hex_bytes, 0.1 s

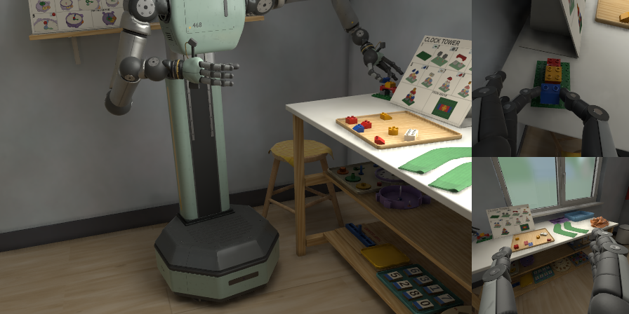R -29 233 1432, 99 7 -12, -12 2 -99, 126, tips 0 -75 145, 23 74 147, 0 74 147, -23 74 147. L 633 414 2087, 31 72 -62, -91 3 -42, 24, tips 0 22 144, 23 -77 145, 0 -20 146, -23 -78 145. Base. Camera 1253, -2 34 94, 100 7 0

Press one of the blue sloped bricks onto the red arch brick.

8008008008008008000008008008008008008008008008008008008007FD8128318027F6816EC1800800800800800800800800800800800800800800800
